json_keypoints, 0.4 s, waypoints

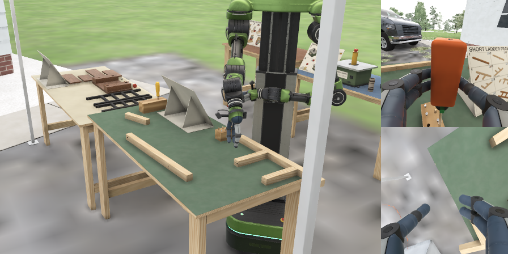R 848 -118 1082, 13 0 -99, -91 -40 -12, 49, tips 0 -34 145, 12 33 147, -12 33 146. L 144 -223 1044, 37 -92 -14, -93 -38 -1, 35, tips 0 27 145, 12 -26 146, -12 -25 146. Base. Camera 2466 94 1815, -90 -22 -38, -24 97 0
{"right": {"points": [832.1, -118.7, 1201.0, 879.2, -104.6, 1086.2, 816.3, -132.1, 1077.9], "thumb": [0.0, -33.6, 145.5], "index": [11.5, 32.7, 146.5], "middle": [-11.5, 32.7, 146.3]}, "left": {"points": [99.4, -112.7, 1061.1, 118.6, -233.1, 1044.2, 169.6, -212.5, 1044.6], "thumb": [0.0, 26.7, 144.8], "index": [11.5, -25.6, 145.9], "middle": [-11.5, -25.4, 145.7]}, "base": [0.0, 0.0, 0.000]}

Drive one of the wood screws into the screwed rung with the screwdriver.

{"right": {"points": [832.4, -117.6, 1202.0, 879.5, -103.6, 1087.2, 816.7, -131.0, 1078.9], "thumb": [0.0, -33.8, 145.5], "index": [11.5, 32.8, 146.5], "middle": [-11.5, 32.8, 146.3]}, "left": {"points": [97.5, -113.6, 1060.2, 122.5, -231.4, 1043.1, 159.8, -216.7, 1043.3], "thumb": [0.0, -8.8, 128.2], "index": [11.5, 2.9, 135.7], "middle": [-11.5, 3.4, 133.9]}}
